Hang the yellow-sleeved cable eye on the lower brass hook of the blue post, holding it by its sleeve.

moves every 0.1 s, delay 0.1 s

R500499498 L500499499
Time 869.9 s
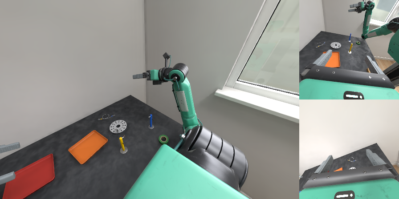C535 R488557386421531552561534572110e565627348 L399582287571531563567496426110e381627187

R500497498 L500497499
R501492499e500493500 L501492498e500493501
R501485499e500486499 L501486498e501486500
R501478498e500480500 L501479498e500480500
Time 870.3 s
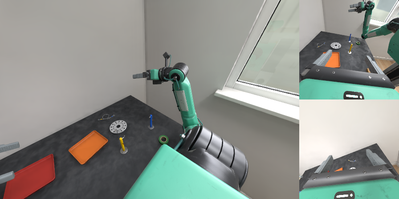C535 R488557386421531552561534572110e565627349 L399582287571531563567496426110e381628187

R500474498e500475503 L500475498e498477502
R500473498e500474504 L500473499e498476503
R500476499e500477502 L500476499e499477502
R500478499e500479500 L501478499e500479500
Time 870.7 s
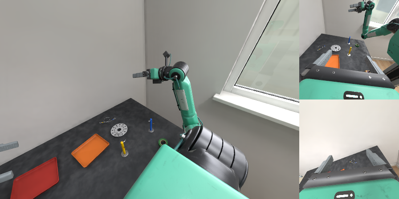C535 R488555386421531552561534572110e565626350 L399581287571531563567496426110e381627187

R501477498e500478501 L501478498e500479501
R501478498e500480500 L500479498e500480501
R501480498e499481499 L500480499e500480500
R500479499e499480500 L500479499e500479500
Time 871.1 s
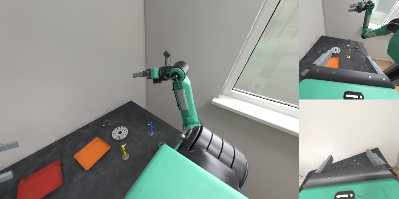C535 R488555386421531552561534572110e565626350 L399581287571531563567496426110e381627187

R500478499e500479500 L500478498e500479501
R500478498e500479500 L501478498e500479501
R501478498e500479500 L501478499e500479501
R501480498e499481498 L500481499e501480500
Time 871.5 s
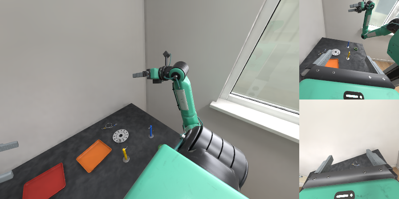C535 R488555386421531552561534572110e565626350 L399580287571531563567496426110e381627187

R500486498e499487494 L500487498e503484498
R500493498
hold
L500499499
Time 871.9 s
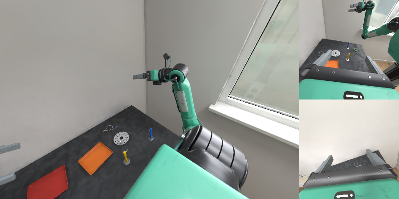C535 R488558386421531552561534572110e564627348 L399583287571531563567496426110e382627187

hold
hold
R495506500501499498496
R488514501501497496487
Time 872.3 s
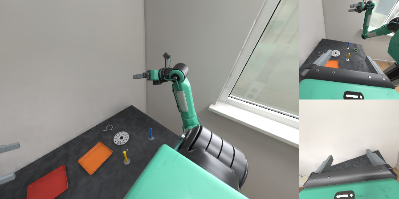C535 R488557386421531552561533572110e565627348 L399582287571531563567496426110e381627187

R479524502501495494500
R472533503502493492488
R466541502502491490500
R463546501502490489489
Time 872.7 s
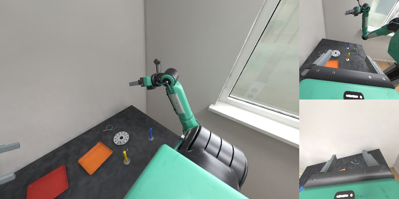C535 R477570388420539546557526578085e565629346 L399582287571531563567496426110e381627187

R461548501502489489500
R461549502502489489488
R460549502502489490500e489502503
R460548502503489490488e484503504
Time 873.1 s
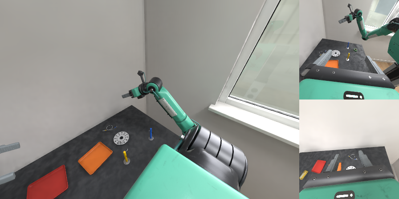C535 R461592390421551535548515587062e565630345 L399582287571531563567496426110e381627187

R460548502503488490500e481502506
R461548503502487491489e478501507
R461548503502487491500e475501507
R461548502502487491488e471502506
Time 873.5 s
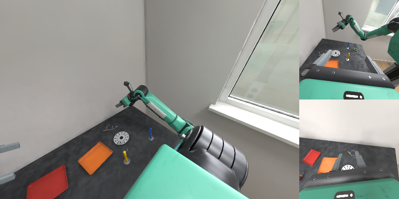C535 R444613392424561523533506594039e558631347 L399582287571531563567496426110e382627187

R462548502502487492500e468502505
R463549501502487492497e466503504
R464550500501487492500e464502502
R465551500501487493500e462502501
